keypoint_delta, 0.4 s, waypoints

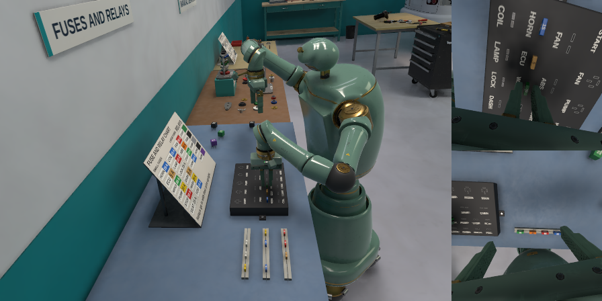R 91 507 1309, 0 100 0, -17 0 99, 110. L 98 708 1019, 0 100 1, -100 0 9, 17. Base. Camera 765, -4 48 88, 100 8 0

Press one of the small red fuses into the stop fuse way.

R500500500 L501488502502500496494500496 B500500500
